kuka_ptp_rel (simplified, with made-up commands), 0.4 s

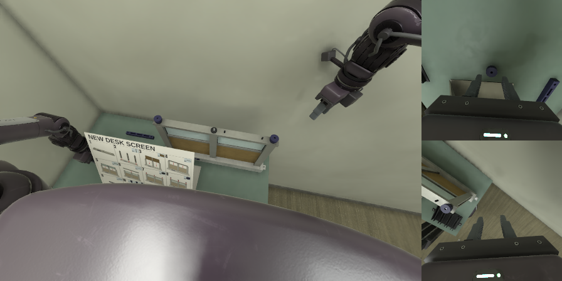R joints 123 45 -126 97 -76 21 96, 508 -270 358, 0 -1 -100, 65 -76 0, 38. L joints 71 79 -124 69 -38 23 -4, 308 573 48, -1 -18 -98, 100 -3 -1, 45. Torso joints 939. Base. Camera 119 14 772, 47 9 -88, 19 -98 0

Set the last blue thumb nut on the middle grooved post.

R: PTP_REL {A1 0.05, A2 0.11, A3 -0.01, A4 0.12, A5 -0.01, A6 -0.04, A7 0.01}
L: PTP_REL {A1 -5.15, A2 -3.86, A3 -0.10, A4 -3.80, A5 5.41, A6 1.36, A7 2.50}
L: GRIP(5.4)
